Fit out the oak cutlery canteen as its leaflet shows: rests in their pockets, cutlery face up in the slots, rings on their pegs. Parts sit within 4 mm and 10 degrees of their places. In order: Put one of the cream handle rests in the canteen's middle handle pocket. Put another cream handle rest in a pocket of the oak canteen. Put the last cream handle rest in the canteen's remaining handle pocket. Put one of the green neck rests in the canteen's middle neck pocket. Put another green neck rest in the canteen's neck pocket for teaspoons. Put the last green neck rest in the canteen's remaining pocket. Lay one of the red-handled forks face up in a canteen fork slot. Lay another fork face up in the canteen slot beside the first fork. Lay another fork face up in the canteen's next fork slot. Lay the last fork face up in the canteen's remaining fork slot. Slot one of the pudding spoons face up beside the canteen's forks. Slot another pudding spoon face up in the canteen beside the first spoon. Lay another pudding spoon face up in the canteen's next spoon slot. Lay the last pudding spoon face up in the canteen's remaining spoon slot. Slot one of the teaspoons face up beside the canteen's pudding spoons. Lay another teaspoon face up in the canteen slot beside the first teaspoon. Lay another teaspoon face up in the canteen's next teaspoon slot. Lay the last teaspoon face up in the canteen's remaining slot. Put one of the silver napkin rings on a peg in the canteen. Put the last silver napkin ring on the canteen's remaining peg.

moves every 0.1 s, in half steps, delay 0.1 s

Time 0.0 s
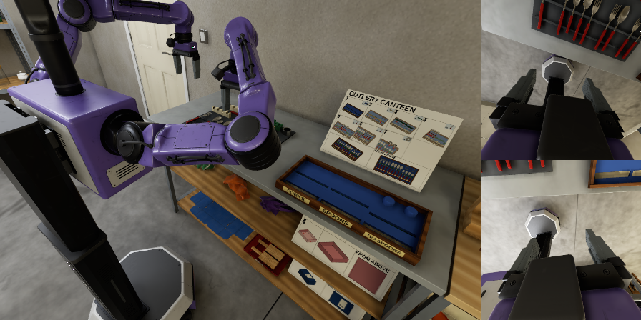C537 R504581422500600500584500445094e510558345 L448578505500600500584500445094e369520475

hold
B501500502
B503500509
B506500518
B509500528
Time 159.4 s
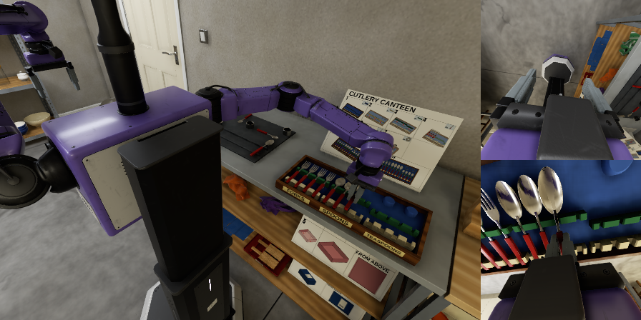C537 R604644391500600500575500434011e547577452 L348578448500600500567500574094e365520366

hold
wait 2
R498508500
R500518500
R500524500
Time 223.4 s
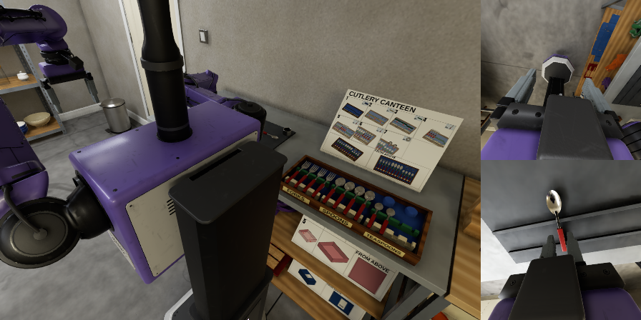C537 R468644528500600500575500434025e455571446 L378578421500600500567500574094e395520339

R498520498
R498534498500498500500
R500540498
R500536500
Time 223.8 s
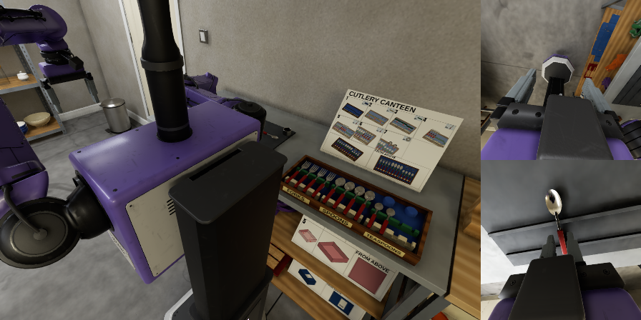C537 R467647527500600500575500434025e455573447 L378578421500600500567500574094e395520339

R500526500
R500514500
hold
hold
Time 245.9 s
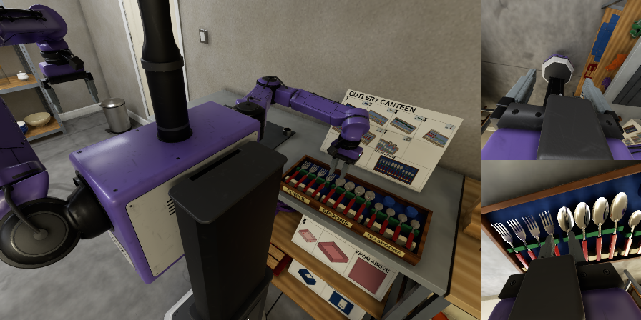C537 R595638419500600499572499431030e527578469 L378578421500600500567500574094e395520339

R420500619e364490509
R420500619502502500500e367484496
R420500621e374480485
R420500621e383474478
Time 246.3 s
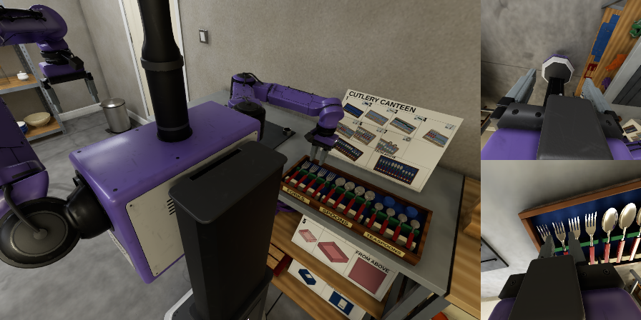C537 R581638439500600499571499430030e504577471 L378578421500600500567500574094e395520339

R420500619500502502500e399476473
R420500619e410480469
R420500619500504502500e416480467
R420498619e430480467
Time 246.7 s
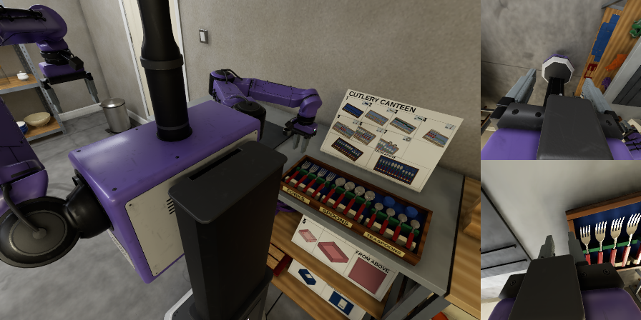C537 R568638460500600499570499429030e485573467 L378578421500600500567500574094e395520339

R420500619e438480468
R422500617502502500500e453488473
R422500617e461488476
R422500617502502500500e472488481
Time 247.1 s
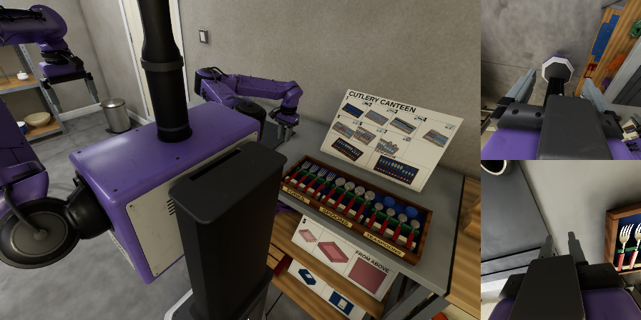C537 R554638480500600499569499428030e473570462 L378578421500600500567500574094e395520339

R420500619e483492488
R422500619502502502500e493494495
R422500619e498498498
R422502617502504500500e507502505
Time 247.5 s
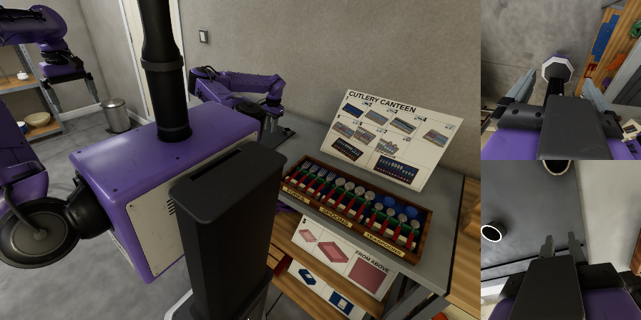C537 R540638501500600499568499427030e469569459 L378578421500600500567500574094e395520339

R422504619e515502510
R427510610e522510516
R434516600e528512519
R450522576502502502500e526516517
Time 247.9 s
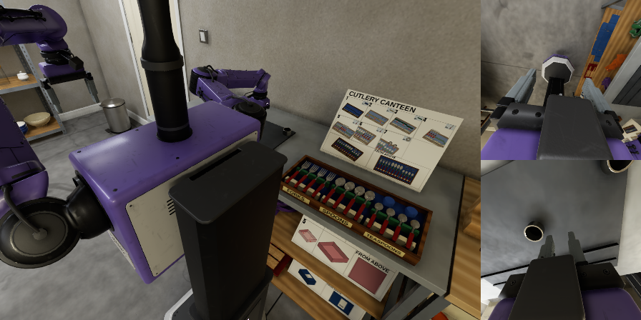C537 R527639521501600499567499426030e471569460 L378578421500600500567500574094e395520339

R467524550e522518516
R485520526
R497512510
hold
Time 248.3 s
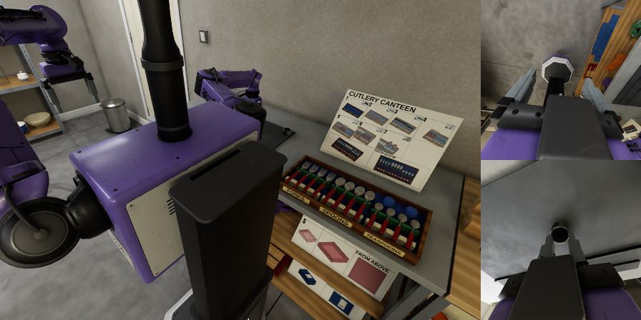C537 R520643532500600499566500425030e475572463 L378578421500600500567500574094e395520339

hold
hold
R500500500500500500526
hold
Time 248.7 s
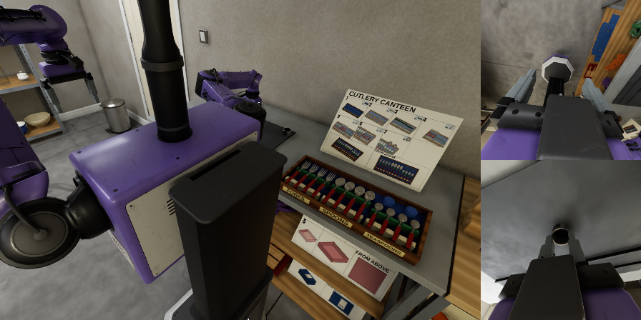C537 R520643532500600500566500425030e475572463 L378578421500600500567500574094e395520339

hold
hold
R498504498
R496512496
R495522494
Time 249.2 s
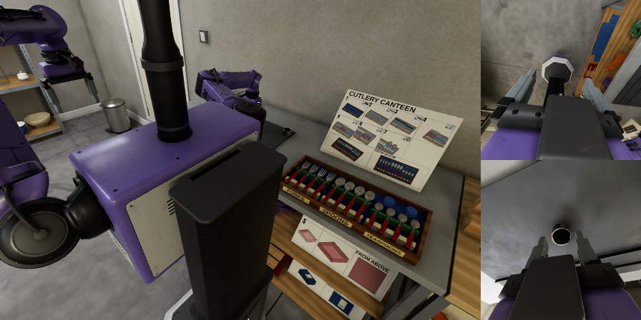C537 R520643532500600500566500425056e475573463 L378578421500600500567500574094e395520339

R498532496
R500534498
R500528500
R500518500
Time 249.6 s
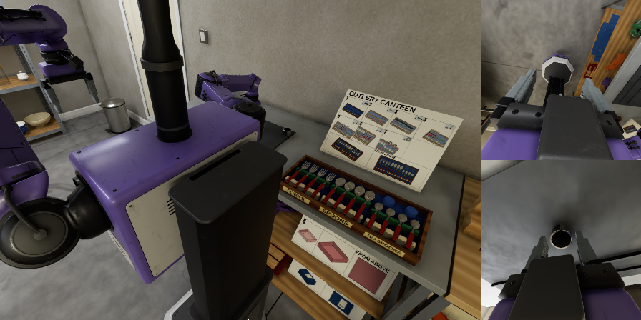C537 R519648532500600500566500425056e475575463 L378578421500600500567500574094e395520339

hold
hold
hold
hold
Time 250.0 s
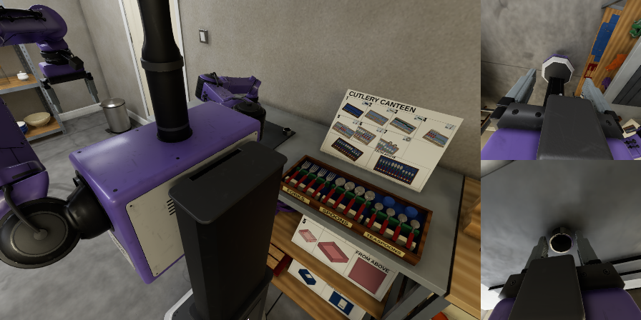C537 R519650532500600500566500425056e475576463 L378578421500600500567500574094e395520339

R500500500500500500460
R500500500500500500460
R500500500500500500460
R500498500500500500490
R500498500500500500490
R500498498500500500490
R500498498
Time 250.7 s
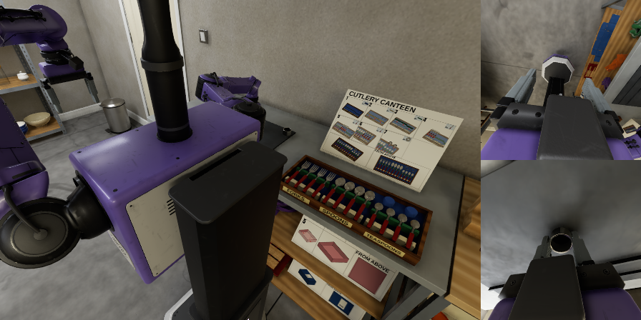C537 R519650532500600500566500425042e475576463 L378578421500600500567500574094e395520339

R500490498
R500478500
R500460500e496482496
R502444496e491476493
R518436478
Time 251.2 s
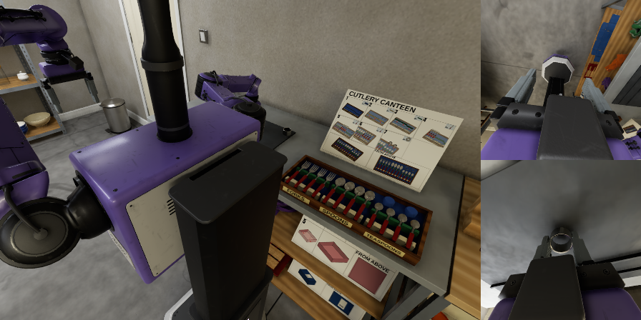C537 R519647532500600500566500425042e475574463 L378578421500600500567500574094e395520339

R537438456
R561454431e485470488
R577472411e487480489
R588488400e493492495
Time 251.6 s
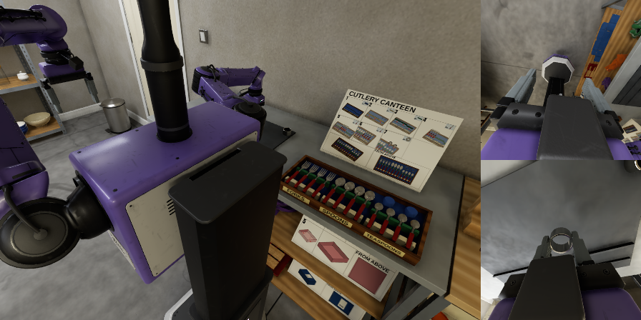C537 R523638527500600501566501425042e472568461 L378578421500600500567500574094e395520339

R589496396e498498498
R591498396e504504504
R591500394e513504509
R591500394e526504515
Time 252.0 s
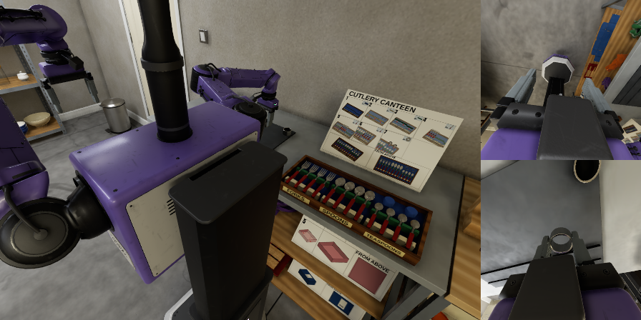C537 R539636509500600501566501425042e472567460 L378578421500600500567500574094e395520339

R591500396e532506519
R591500396e539510522
R591500396e549510525
R589500396e555514526
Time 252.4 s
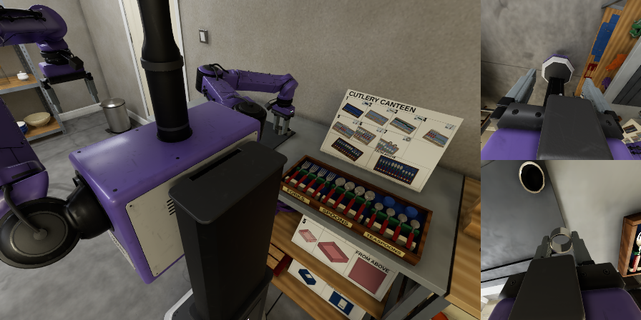C537 R555636490499600500566501425042e477568463 L378578421500600500567500574094e395520339

R589500396e565512527
R589500396e571512527
R591498396e581510525
R591498396e589512523
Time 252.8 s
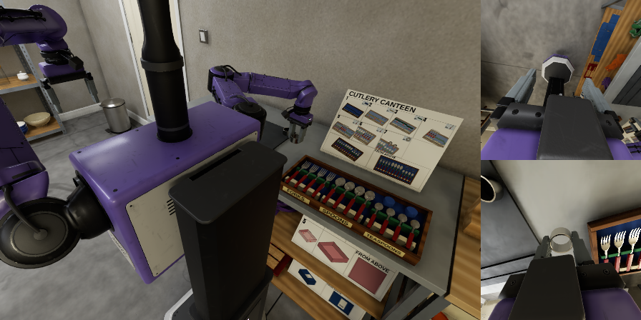C537 R568636475500600500566501425042e488570468 L378578421500600500567500574094e395520339

R589500396e600514517
R590500398e604518513
R589500396e613518504
R591498396e614516498 Le500498500
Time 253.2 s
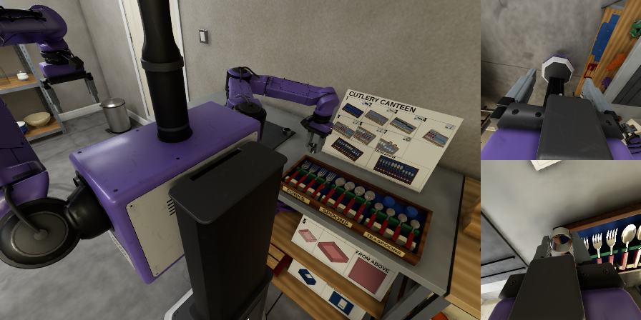C537 R586636455499600500566501425042e504572471 L378578421500600500567500574094e395520339

R589500396e616516490
R590498398
R589500396
R589500396
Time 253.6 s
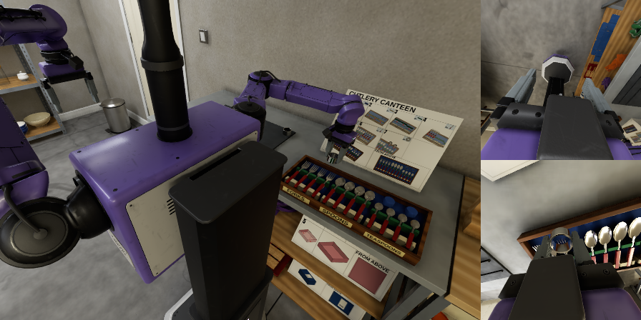C537 R602636437499600500566500425042e525574470 L378578421500600500567500574094e395520339

R589498396
R590500398
R592500398500498498500
R592504398
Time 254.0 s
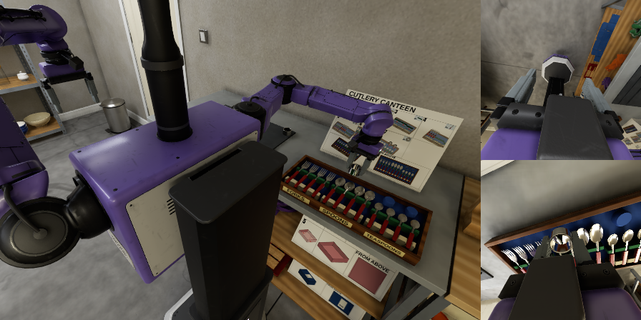C537 R615636421499600500566501425042e546575462 L378578421500600500567500574094e395520339

R590506400
R581512409
R568518422
R549522447
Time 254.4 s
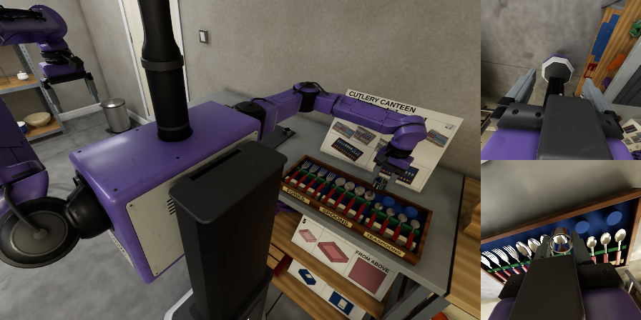C537 R632637401499600500567501426042e563577448 L378578421500600500567500574094e395520339

R531522469
R515516488
hold
hold
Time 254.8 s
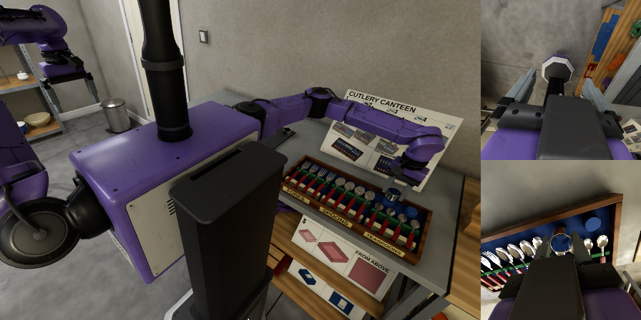C537 R639640394500600500567500426042e569578440 L378578421500600500567500574094e395520339

hold
hold
R498506500
R498512500
R496518500
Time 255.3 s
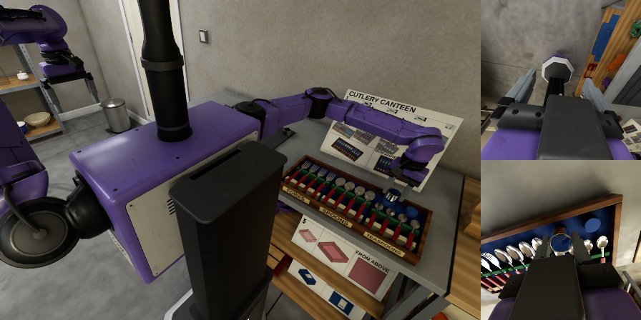C537 R639641394500600500567500426042e569578440 L378578421500600500567500574094e395520339

R498520500
R498526500
R500530500
R500528500
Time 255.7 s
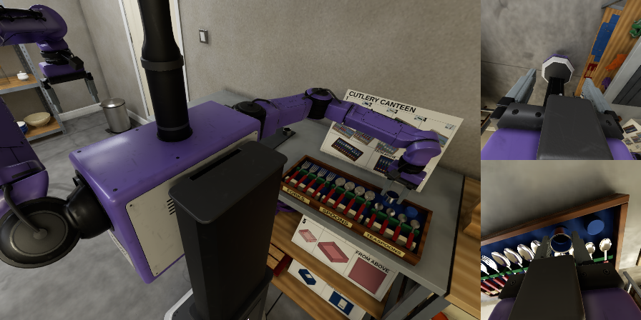C537 R639644394500600500567500426042e569578440 L378578421500600500567500574094e395520339

R500522500
hold
hold
hold
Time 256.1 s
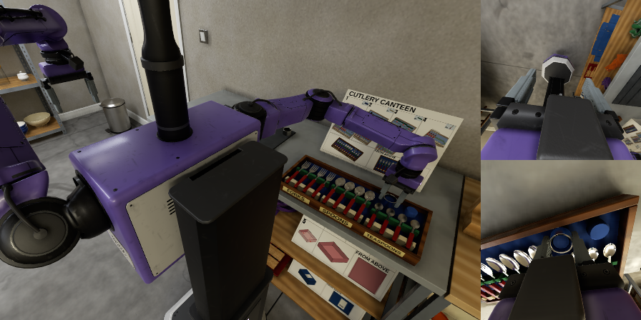C537 R639649394500600500567500426042e570579439 L378578421500600500567500574094e395520339

hold
R500502500500500502514
hold
hold
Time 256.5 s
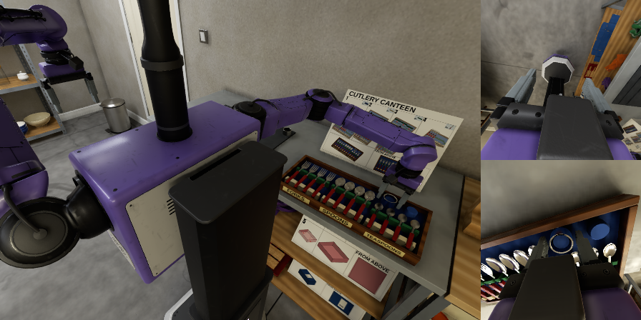C537 R639649394500600500567500426056e570579439 L378578421500600500567500574094e395520339

hold
R500490500
R500474500
R498456504
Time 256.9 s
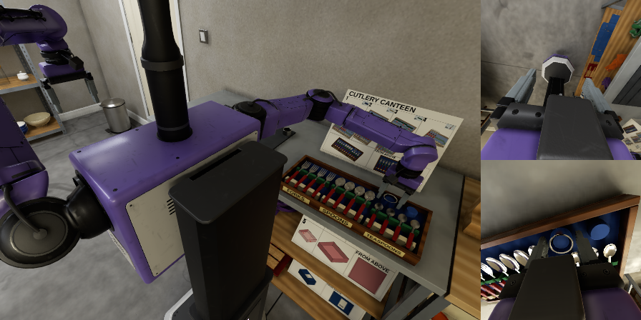C537 R639648394499600500567501426056e570579439 L378578421500600500567500574094e395520339

R493442509
R481436532
R462436562
R446450594
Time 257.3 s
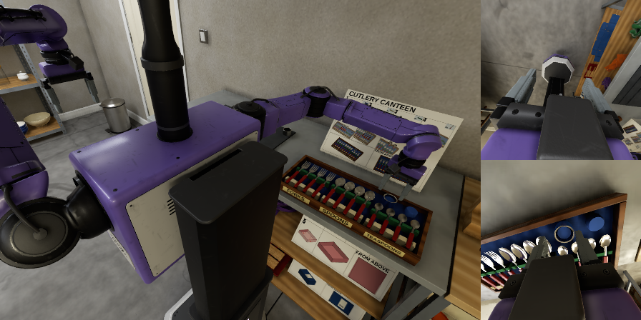C537 R637639397500600500567500426056e568577442 L378578421500600500567500574094e395520339

R434468612500500500500
R428486620
R427496623
R429500622
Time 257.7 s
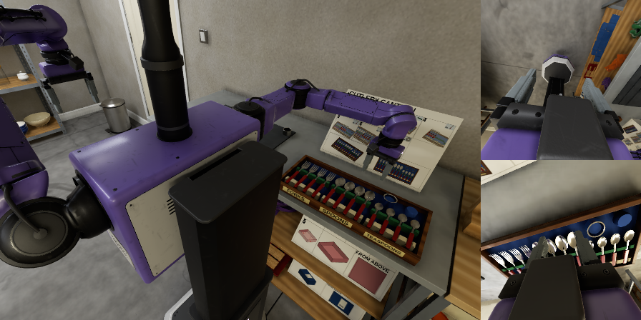C537 R626633416500600500567500426056e555577455 L378578422500600500567500574094e395520339

R429500622
R429500622
R427500623
R427502623
